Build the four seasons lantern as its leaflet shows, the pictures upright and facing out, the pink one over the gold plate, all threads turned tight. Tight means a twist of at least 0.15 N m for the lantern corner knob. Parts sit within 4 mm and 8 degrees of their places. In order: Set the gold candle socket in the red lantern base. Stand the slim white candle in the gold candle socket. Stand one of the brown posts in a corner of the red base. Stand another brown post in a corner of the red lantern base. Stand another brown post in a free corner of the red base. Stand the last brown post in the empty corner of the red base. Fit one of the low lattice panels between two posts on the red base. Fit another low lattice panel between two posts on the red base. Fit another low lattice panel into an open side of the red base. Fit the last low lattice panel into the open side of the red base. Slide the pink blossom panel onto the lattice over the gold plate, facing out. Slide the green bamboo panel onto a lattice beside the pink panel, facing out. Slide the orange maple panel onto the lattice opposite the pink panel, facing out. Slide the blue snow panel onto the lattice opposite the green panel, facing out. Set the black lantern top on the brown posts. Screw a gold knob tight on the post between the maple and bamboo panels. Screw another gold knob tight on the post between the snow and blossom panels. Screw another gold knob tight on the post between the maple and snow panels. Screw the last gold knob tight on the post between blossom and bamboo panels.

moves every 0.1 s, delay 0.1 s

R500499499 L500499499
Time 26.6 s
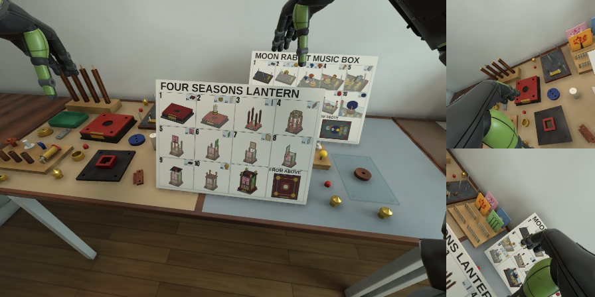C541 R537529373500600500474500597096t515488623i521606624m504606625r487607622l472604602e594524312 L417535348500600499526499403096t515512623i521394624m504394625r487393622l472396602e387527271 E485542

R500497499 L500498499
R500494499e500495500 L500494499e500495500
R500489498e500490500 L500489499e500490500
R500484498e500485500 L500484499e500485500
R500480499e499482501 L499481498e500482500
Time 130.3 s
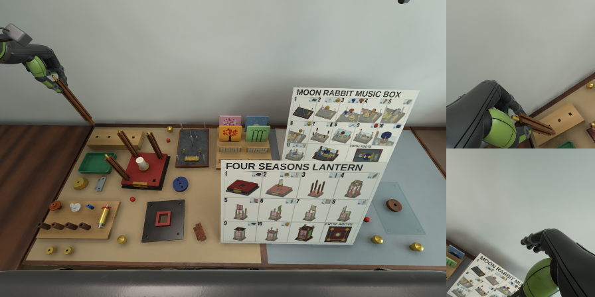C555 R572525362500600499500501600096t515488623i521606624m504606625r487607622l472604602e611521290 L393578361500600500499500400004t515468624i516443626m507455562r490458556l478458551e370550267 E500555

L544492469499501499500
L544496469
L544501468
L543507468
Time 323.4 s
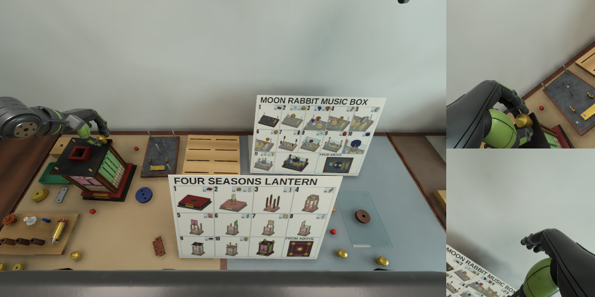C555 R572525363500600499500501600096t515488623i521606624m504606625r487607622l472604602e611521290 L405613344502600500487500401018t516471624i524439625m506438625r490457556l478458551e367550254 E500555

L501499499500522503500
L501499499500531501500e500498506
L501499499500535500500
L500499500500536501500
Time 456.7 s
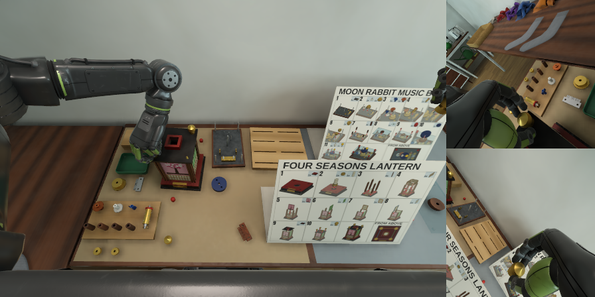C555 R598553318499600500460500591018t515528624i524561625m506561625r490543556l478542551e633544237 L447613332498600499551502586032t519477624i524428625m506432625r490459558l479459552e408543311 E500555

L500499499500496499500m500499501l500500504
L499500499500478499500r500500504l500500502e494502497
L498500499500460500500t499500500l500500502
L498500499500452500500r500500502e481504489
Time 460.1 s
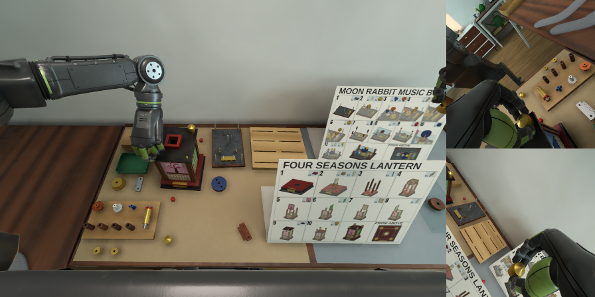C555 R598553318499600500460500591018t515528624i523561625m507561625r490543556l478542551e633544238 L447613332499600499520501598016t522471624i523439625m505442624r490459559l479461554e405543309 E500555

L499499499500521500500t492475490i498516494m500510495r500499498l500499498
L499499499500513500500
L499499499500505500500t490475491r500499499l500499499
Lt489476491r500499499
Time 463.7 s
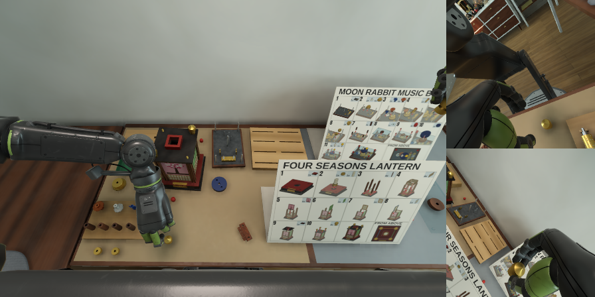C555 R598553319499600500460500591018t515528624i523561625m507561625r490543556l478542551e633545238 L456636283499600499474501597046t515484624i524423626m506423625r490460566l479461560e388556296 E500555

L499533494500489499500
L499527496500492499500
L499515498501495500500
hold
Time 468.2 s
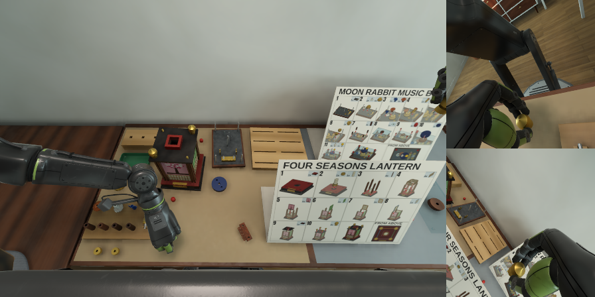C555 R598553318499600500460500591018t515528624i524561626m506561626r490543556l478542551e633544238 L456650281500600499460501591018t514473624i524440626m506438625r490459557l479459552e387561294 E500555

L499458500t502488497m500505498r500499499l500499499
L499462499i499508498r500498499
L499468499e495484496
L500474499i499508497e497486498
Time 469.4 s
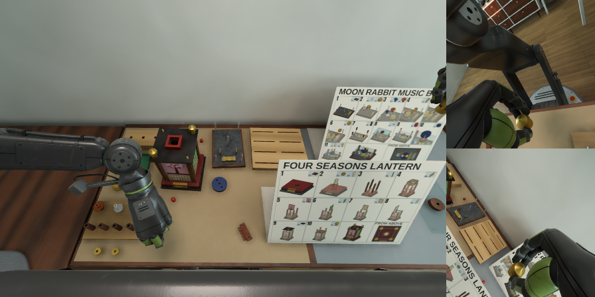C555 R598553319499600500460499591018t515528624i524561626m506561626r490543556l478542551e633545239 L455628281499600499460500592018t514472625i524440626m507439625r490457556l478458551e382551292 E500555

B527516500
B517510500
Lt503488497
hold
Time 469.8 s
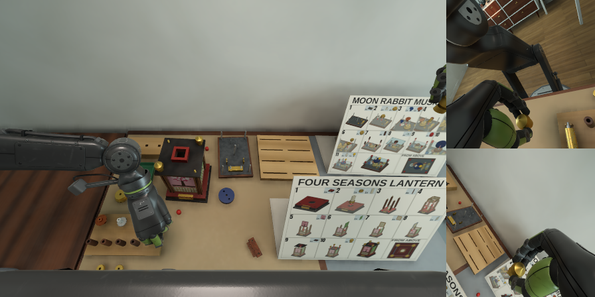C555 R598553318500600499459501591018t515528624i524561626m506561626r490543556l478542551e635544234 L456629280500600498460502591018t514473625i524441626m507439625r490457556l478458551e385551287 E500555

hold
hold
hold
hold
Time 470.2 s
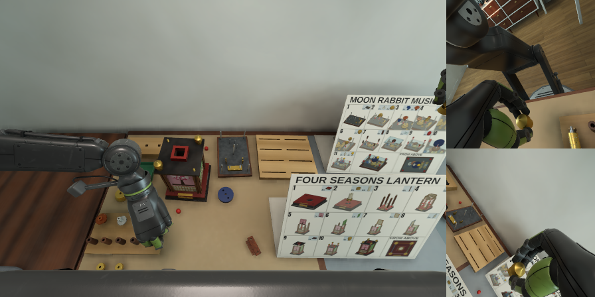C555 R598553319499600501460499592018t515528624i524561626m506561626r490543556l478542551e633545240 L455628281499600499460500592018t515473625i525440626m507439625r490457556l478458551e382551293 E500555

hold
hold
hold
R500498497 L500490499500493500500
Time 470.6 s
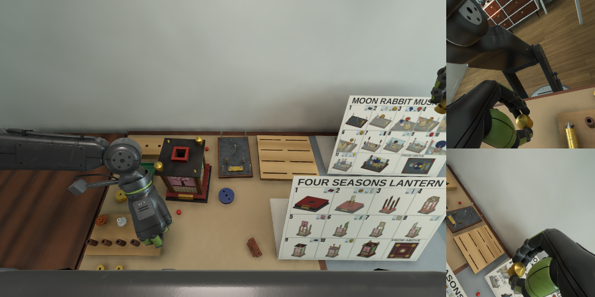C555 R598553318500600500460500591018t515528624i524561626m506561626r490543556l478542551e634544237 L456628281500600499460501591018t515473625i525440626m507439625r490457556l478458551e383551290 E500555

L499482502500485500500
R498499500 L499480505500482500500
L499481507500482500500m499504499
L499482509500482500500
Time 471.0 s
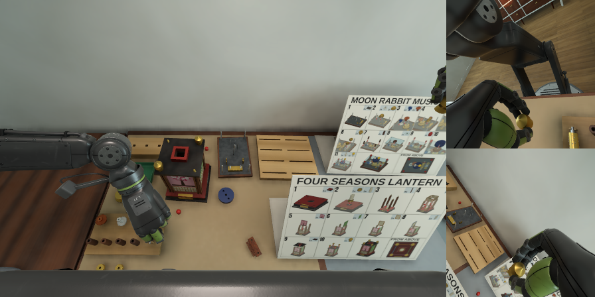C555 R598553319499600500460500591018t515528624i524561626m506561626r490543556l478542551e633544238 L456621283499600499442501581018t515473625i525440626m507439625r490457556l478458551e378548284 E500555

L499483510500482500500
L499484511500482500500
L499485513500482500500
L500485515500482500500e495492489
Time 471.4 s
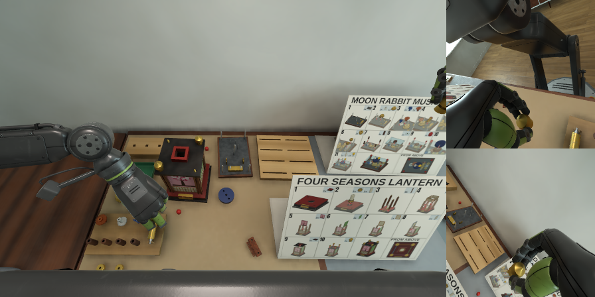C555 R598553319499600500460500591018t515528624i524561626m506561626r490543556l478542551e633545238 L456615287500600498424501565018t515472625i525440626m506439625r490457556l478458551e374547278 E500555

L499487516499482500500
L499488517500482500500
L499489517500482500500
L500490516500483500500
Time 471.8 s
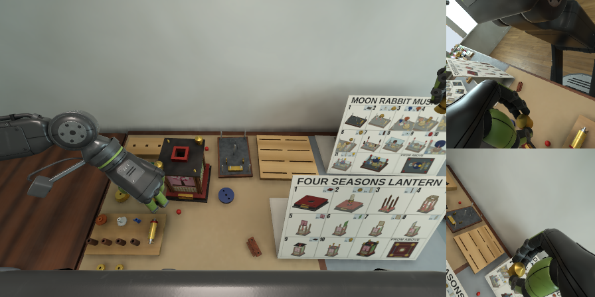C555 R598553319499600500460500591018t515528624i524561626m506561626r490543556l478542551e634545238 L456610294500600498410501543018t515472625i525440626m506439625r490457556l478458551e372544274 E500555

L499490517500483500500
L499490518500482500500
L499491517500482500500
L500492518500482500500
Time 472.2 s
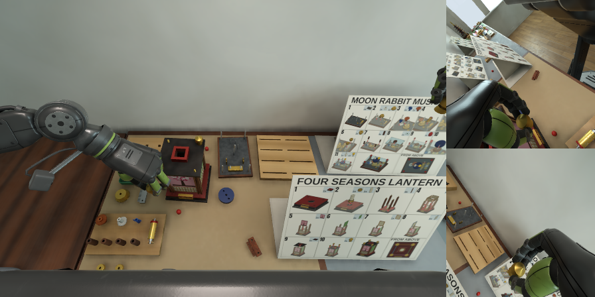C555 R598553319499600500460500591018t515528624i524561626m506561626r490543556l478542551e634545238 L456606302500600497402501518018t515472625i525440626m506439625r490457556l478458551e371544271 E500555

L499492518500482500500
L499492518500482499500
L500492518500482499500e500494499
L500493518500482500500
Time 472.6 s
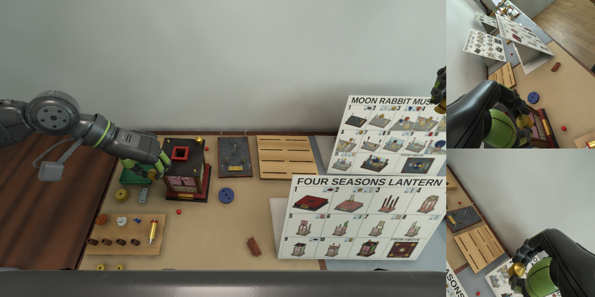C555 R598553319499600500460500591018t515528624i524561626m506561626r490543556l478542551e634545238 L456603310501600497400501491018t515472625i525440626m506439625r490457556l478458551e371543269 E500555

L499493519500482500500
L499494519500482500500
L499494519500482500500
L500494518500482500500
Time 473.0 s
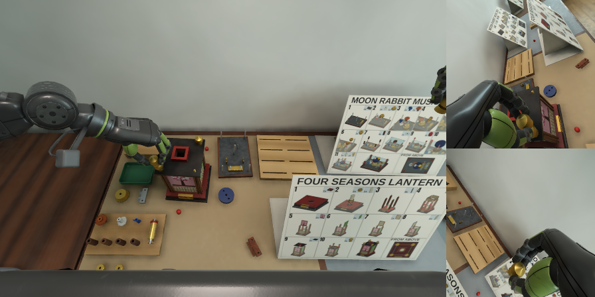C555 R598553319499600500460500591018t515528624i524561626m506561626r490543556l478542551e634544238 L456600318502600497407501464018t515472625i525440626m506439625r490457556l478458551e371541270 E500555

L500494518500482500500
L499496519500482500500t502488497i498509497
L499497519500482500500
L500497519500482499500
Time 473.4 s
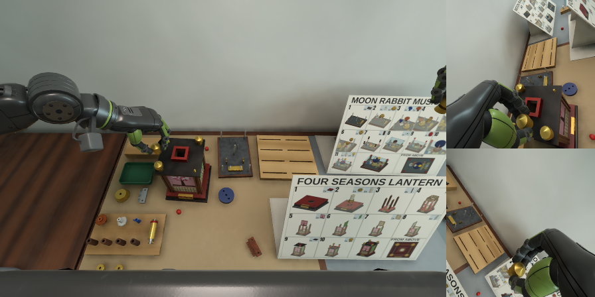C555 R598553319499600500460500591018t515528624i524561626m506561626r490543556l478542551e634544238 L456598328503600497422500438018t515472625i524440626m506439625r490457556l478458551e373539274 E500555

L499498519500482499500e507493511
L499500519500482500500
L499501519500482500500
L500504517500482500500
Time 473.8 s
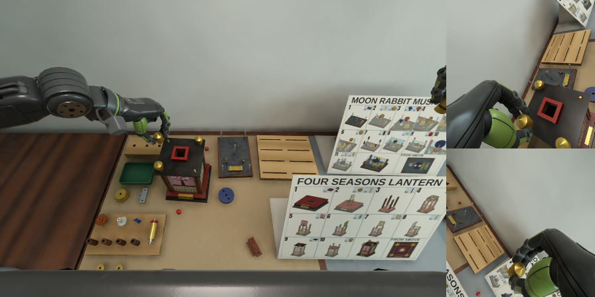C555 R598553319499600500460500591018t515528624i524561626m506561626r490543556l478542551e634545238 L456598337504600498441500420018t515472625i524440626m506439625r490457556l478458551e376537279 E500555

L500507516500482499500
L499510514500482499500
L499514511500482500500
L499517507500482500500
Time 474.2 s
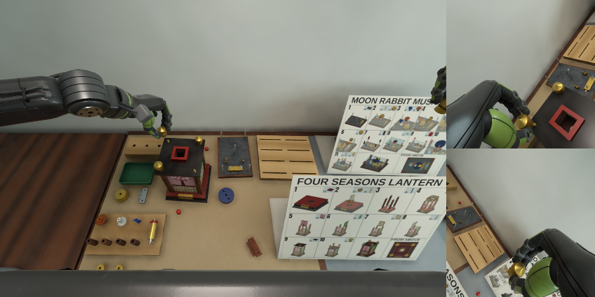C555 R598553319499600500460500591018t515528624i524561626m506561626r490543556l478542551e633544238 L455602344505600498464500407018t515472625i524440626m506439625r490457556l478458551e380538286 E500555

L499517504500483500500
L499510501500489500500
hold
hold
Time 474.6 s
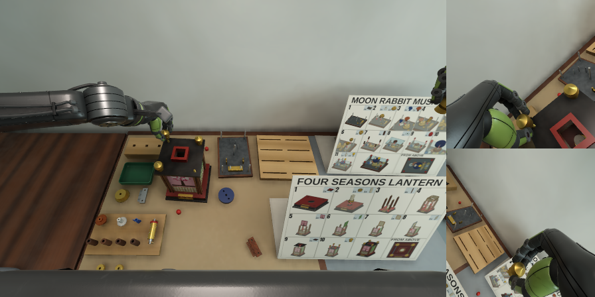C555 R598553318499600500460500591018t515528624i524561626m506561626r490543556l478542551e633544238 L455608346505600499483500401018t515472625i524440626m506439625r490457556l478458551e382541289 E500555

hold
Rt500511497i499493498
L499501499
L499504500
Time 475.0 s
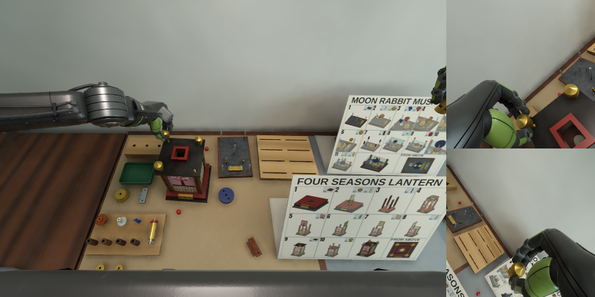C555 R598553319499600500460500591018t514528624i524561626m506561626r490543556l478542551e633544238 L455608346505600499483500401018t515472625i524440626m506439625r490457556l478458551e382541289 E500555

L499506500e500501501
L498506500t501488497m500503499e502500502
L498504500
hold
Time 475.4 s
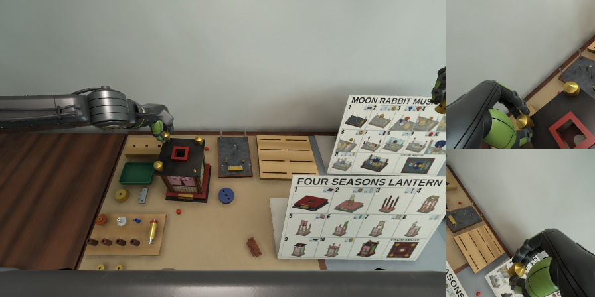C555 R598553319499600500460500591018t514528624i524561626m506561626r490543556l478542551e633545238 L455611346505600499483500401018t514472624i524440626m506439625r490457556l478458551e382542289 E500555

L499500499
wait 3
L499501499
L499503499
L499505499
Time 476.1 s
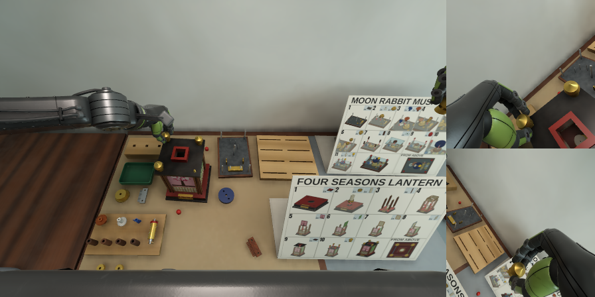C555 R598553319499600500460500591018t514528624i524561626m506561626r490543556l478542551e633545238 L455612346505600499483500401018t514472624i524440626m506439625r490457556l478458551e382542290 E500555

hold
L499501499
hold
hold
L500500499501519502500
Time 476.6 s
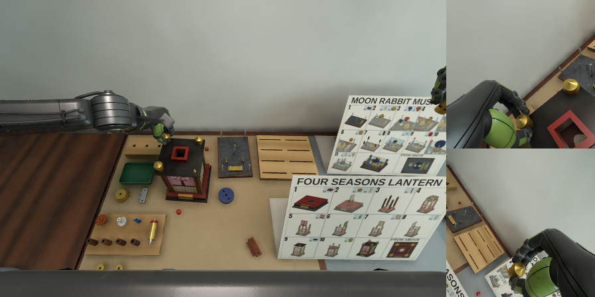C555 R598553319499600500460500591018t514528624i524561626m506561626r490543556l478542551e633545238 L455613346505600499483500401018t514472624i524440626m506439625r490457556l478458551e382543290 E500555

L500500499501537505500e498487495
L499500499501539504500
L499500499501533502500
L498500499500530500500
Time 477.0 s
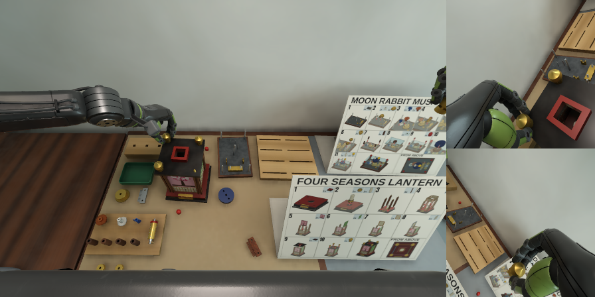C555 R598553319499600500460500591018t514528624i524561626m506561626r490543556l478542551e633545238 L455613346499600499441499419018t515472624i524440626m506439625r490457556l478458551e381538288 E500555

L498500499500529500500e504492503
L498500500500528500500
L498500500500529500500
L499500500500529500500
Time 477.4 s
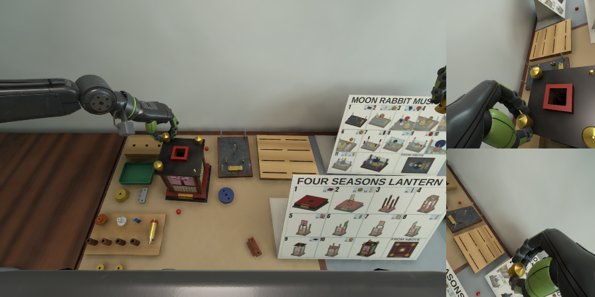C555 R598553319499600500460500591018t514528624i524561626m506561626r490543556l478542551e633544238 L455613346499600499413498450018t515472625i524440626m506439625r490457556l478458551e382538290 E500555

L499500500500535500500
L498500500500543500500e515516519
L499500500500548500500
L499500500500549500500e528511528
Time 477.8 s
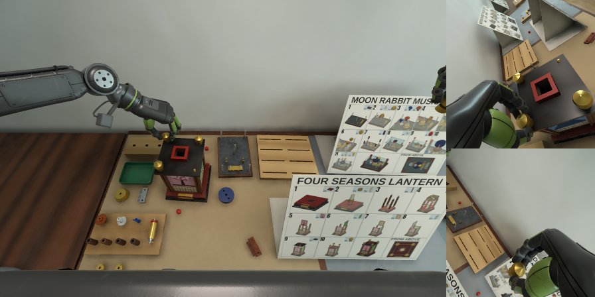C555 R598553319499600500460500591018t514528624i524561626m506561626r490543556l478542551e633544238 L455613346498600499400498504018t516472624i525440626m506439625r490457556l478458551e388545297 E500555

L499500500500550500500
Rt502511498 L499500500500551500500e538504529
L499500500500551500500
L499500500500551501500
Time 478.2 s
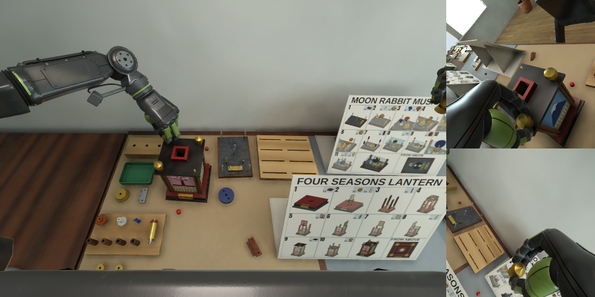C555 R598553319499600500460500591018t515528624i524561626m506561626r490543556l478542551e633545238 L455613346500600500429499570018t516472624i525440626m506439625r490457556l478458551e403547308 E500555

L499500500500550501500e539499522
Rt500508498i499495498m500497499 L499500500500550501500t499489498i497511497
L499500500500550501500
L500500500500549501500t499491498i498510497e527494510
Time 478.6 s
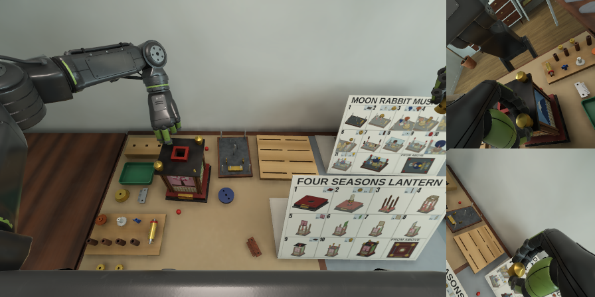C555 R598553319499600500460500591018t515528625i524561625m506561626r490543556l478542551e633544238 L455613346500600500494500600018t515472625i524439626m506438625r490457556l478458551e416547315 E500555

L500500500500536501500t500496499i500504499m500502500
Lt501500500i501499500m500499500
Lt501503500i500497500m500498500
Lt501505500i500496500m500496500
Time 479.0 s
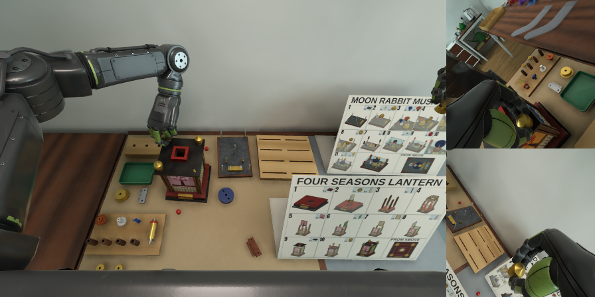C555 R598553318499600500460500591018t515528625i524561625m506561626r490543556l478542551e633544238 L455613346500600500534500594020t515472625i525438626m506437626r490457556l478458551e420545316 E500555

L499500499501499500500t500509499i500488499m500490499r500501502l500501501
L499499499501498500500t500505500i499490499m500490499r500502506l501502505
L499499498500483500500m500494500r500501505l500501503
L499499498500462500500t500499500i499499500m500499500l500502505
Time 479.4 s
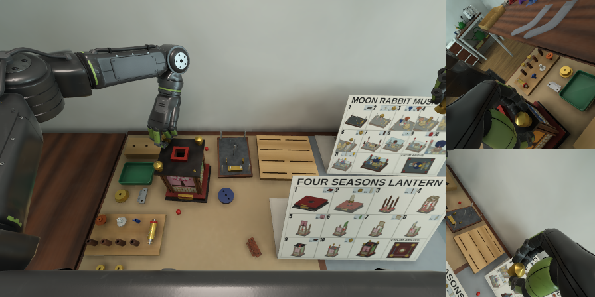C555 R598553318499600500460500591018t515528625i524561625m506561626r490543556l478542551e633544237 L455613346499600501530499595038t515480624i524427625m506427625r490459560l479460554e419546316 E500555

L498499499500449499500r500500502l500501504e476505492
L498499500500446499500i500501500r500500502
L499499499500446499500r500500502e465500484
L499499498500446499500r500500502l501500501
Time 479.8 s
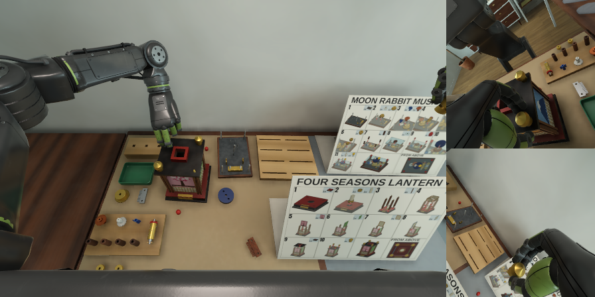C555 R598553318499600500460500591018t515528625i524561625m506561626r490543556l478542551e633544237 L455613346499600500468499595037t515479624i524427625m506427625r490459563l478461558e411548312 E500555

L499498499500445499500l501500501
L499498499500445499500r500500502e459497470
L499499499500445499500r500501501
L499499499501445499500r500501501e468488469
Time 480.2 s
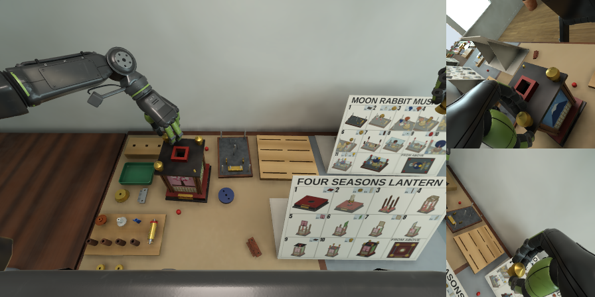C555 R598553318499600500460500591018t515528625i524561625m506561626r490543556l478542551e633545237 L455613346499600499409499542037t515479624i524427625m506427625r490459565l479461559e394547302 E500555

L499499499501452499500
L500498498501460499500e485481481
L500499499500464500500
L499499499500468500500e499475494
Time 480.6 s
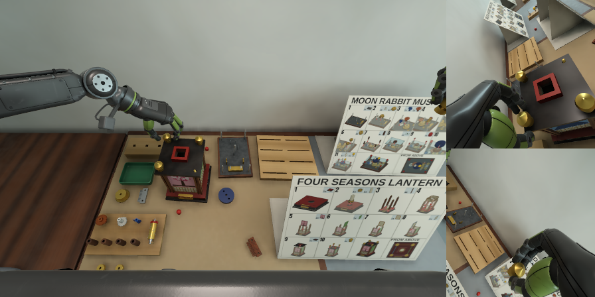C555 R598553318499600500460500591018t515528625i524561625m506561626r490543556l478542551e634545238 L455613346500600499406499467037t515479624i524427625m506427625r490460566l479461559e383538290 E500555

L499498499500472499500
L500499498500474499500e501487498
L500500498500474499500e497503497
L499499498500473500500e495514497
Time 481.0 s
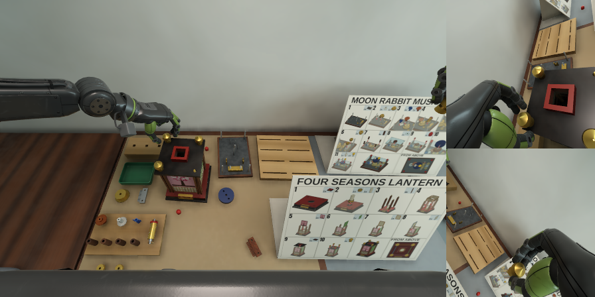C555 R598553319499600500460500591018t515528625i524561625m506561626r490543556l478542551e633545238 L455614346500600499427499431037t515479624i524427625m506427625r490460566l479461559e383533288 E500555

L499499499500470500500
L499499500500466500500
L499499501500462499500
L500499501500455499500e517508521
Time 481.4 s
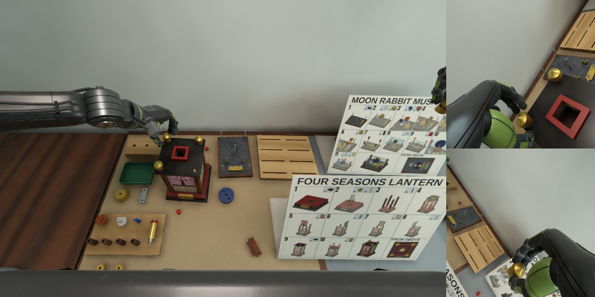C555 R598553319499600500460500591018t515528625i524561625m506561626r490543556l478542551e634544238 L455613346500600499466499406037t515479624i524427625m506427625r490460566l479461559e383539290 E500555

L500499500500449500500
L500499499500446500500e536503535
L500499499500445500500
L500499499500445500500e542506532
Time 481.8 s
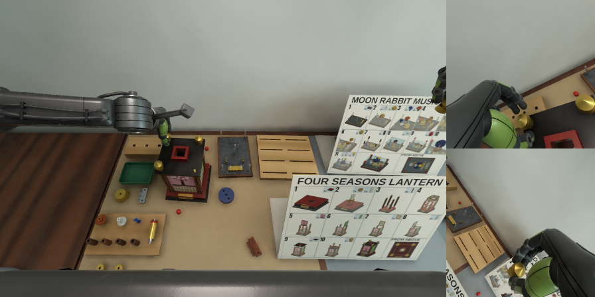C555 R598553319499600500460500591018t515528625i524561625m506561626r490543556l478542551e633544238 L455613346502600500539500408037t515479624i524427625m506427625r490460566l479461559e396541303 E500555

L500500498499445500500
L499499498499445500500t500495499i500503499m500502499r500500499e540507523
L499499498499451500500t499500500i500501500m501500500r500500501e537493518
L499499498500470500500t500496500i500502500m500502500r499500500
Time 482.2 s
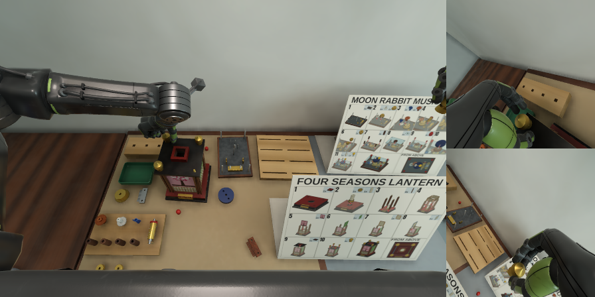C555 R598553318499600500460500591018t515528625i524561625m506561626r490543556l478542551e633544238 L455613346501600501593500463033t515477624i524429625m506428625r490460565l479461559e412543313 E500555

L499499499500489500500t500493499i500503500m500503500r500500498l500500498
Lt500501500i500499500m500499500r500500501l500501500
Lt500503500i500499500m500500501r500500501l500500501
Lt500504501
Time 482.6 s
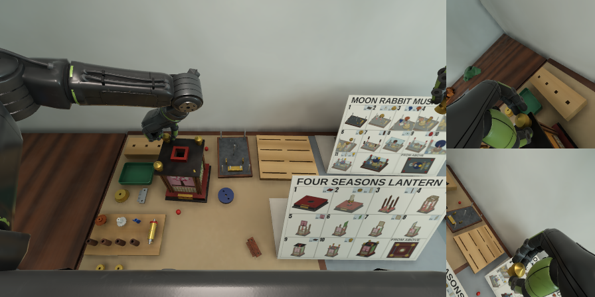C555 R598553318499600500460500592018t515528625i524561625m506561626r490543556l478542551e633544238 L455613346500600501598500481030t515474624i524430625m506429625r490460566l479461559e413542313 E500555

Lm500501500
L499499499499501501500t500496500i500504500m500506499
Lt500495500m500506500e504492501
L499498499499501501500t500495500i500504500m500505500
